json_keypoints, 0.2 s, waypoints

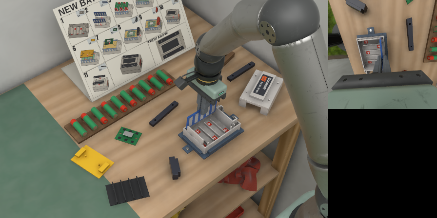R 496 -42 85, 0 5 -100, 100 1 0, 3. Base. Camera -104 582 1065, 51 -41 -75, -63 -78 0
{"arm": {"points": [495.9, -47.5, 204.8, 483.9, -42.0, 84.9, 507.3, -41.9, 84.9]}, "base": [0.0, 0.0, 0.000]}

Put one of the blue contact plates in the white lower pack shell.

{"arm": {"points": [496.8, -48.5, 196.9, 486.5, -43.0, 77.1, 506.6, -42.8, 77.0]}, "base": [0.0, -0.5, 0.000]}
